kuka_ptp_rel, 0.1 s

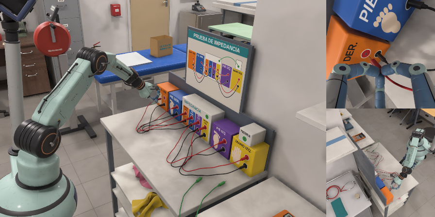R joints -35 45 74 120 -28 78, 650 360 946, 67 4 -74, -74 -2 -67, 4, tips 0 -11 130, 10 4 132, -8 3 132. Torso joints 258. Camera -59 -963 1677, 44 77 -47, 87 -49 1

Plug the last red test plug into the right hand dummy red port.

PTP_REL {A1 0.21, A2 0.15, A3 -0.03, A4 -0.94, A5 0.64, A6 0.80}
GRIP(0.0)
